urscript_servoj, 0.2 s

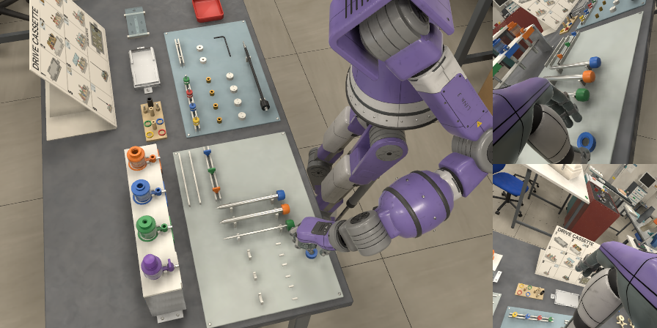R joints 120 24 -78 123 -100 103 -84, 355 3 480, 0 0 -100, 100 0 0, 96, tips 15 -12 123, 21 106 124, 4 106 125, -13 107 122. L joints -42 12 45 111 76 -63 -73, 95 394 39, 0 0 -100, -91 42 0, 37, tips 15 -21 124, 24 -73 125, 7 -73 125, -10 -40 66. Torso joints 532. Base. Camera 191 944 1141, 6 -57 -82, -99 -11 0
servoj([2.0885, 0.4260, -1.3566, 2.1492, -1.7429, 1.7892, -1.4664]) # right
rq_move(0) # right
set_thumb([0.015, -0.012, 0.123]) # right
set_index([0.021, 0.106, 0.124]) # right
set_middle([0.004, 0.106, 0.125]) # right
set_ring([-0.013, 0.107, 0.122]) # right
servoj([-0.7246, 0.2032, 0.7802, 1.9458, 1.3350, -1.1030, -1.2713]) # left
rq_move(157) # left
set_thumb([0.015, -0.021, 0.124]) # left
set_index([0.024, -0.073, 0.125]) # left
set_middle([0.007, -0.073, 0.125]) # left
set_ring([-0.010, -0.040, 0.066]) # left
set_torso([0.532])
set_base([0.000, 0.000, 0.0000])

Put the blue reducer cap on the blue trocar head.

servoj([-0.7201, 0.2031, 0.7757, 1.9361, 1.3326, -1.0999, -1.2771]) # left
rq_move(158) # left
set_index([0.025, -0.073, 0.126]) # left
set_middle([0.006, -0.073, 0.125]) # left
set_base([0.000, 0.000, -0.0002])
